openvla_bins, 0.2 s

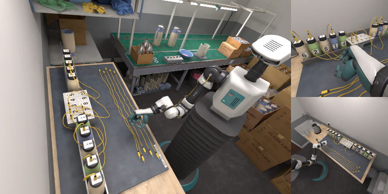R -62 170 823, -42 91 0, -91 -42 -7, 10, tips 18 29 106, 18 65 108, 7 43 74, -10 40 66, -21 39 60. Base. Camera 870, 21 -70 -68

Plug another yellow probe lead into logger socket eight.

140 146 131 146 105 102 27 128 128 128 128 128 128 128 128 128 128 128 128 128 128 128 128 128 128
